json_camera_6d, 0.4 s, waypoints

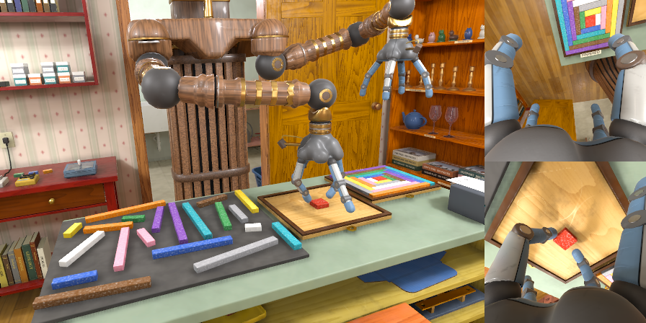R 220 94 984, 4 96 27, 93 -14 33, 51, tips 0 -35 179, 140 0 163, 0 35 179, -140 0 163. L 538 -244 1213, 4 96 27, -59 24 -77, 195, tips 0 110 179, 110 0 179, 0 -110 179, -110 0 179. Camera 418, -4 -96 -27
{"right": {"position": [0.220, 0.094, 0.984], "rotation": [-0.354, -0.239, 0.904, 0.934, -0.136, 0.330], "gripper": 0.051, "thumb": [0.000, -0.035, 0.179], "index": [0.140, 0.000, 0.163], "middle": [0.000, 0.035, 0.179], "ring": [-0.140, 0.000, 0.163]}, "left": {"position": [0.538, -0.244, 1.213], "rotation": [0.805, 0.130, -0.579, -0.592, 0.245, -0.768], "gripper": 0.195, "thumb": [0.000, 0.110, 0.179], "index": [0.110, 0.000, 0.179], "middle": [0.000, -0.110, 0.179], "ring": [-0.110, 0.000, 0.179]}}

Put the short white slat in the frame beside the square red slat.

{"right": {"position": [0.185, 0.078, 0.957], "rotation": [-0.316, -0.244, 0.917, 0.948, -0.125, 0.294], "gripper": 0.053, "thumb": [0.000, -0.036, 0.178], "index": [0.148, 0.000, 0.156], "middle": [0.000, 0.036, 0.178], "ring": [-0.148, 0.000, 0.156]}, "left": {"position": [0.538, -0.244, 1.213], "rotation": [0.806, 0.130, -0.578, -0.591, 0.244, -0.769], "gripper": 0.195, "thumb": [0.000, 0.110, 0.179], "index": [0.110, 0.000, 0.179], "middle": [0.000, -0.110, 0.179], "ring": [-0.110, 0.000, 0.179]}}
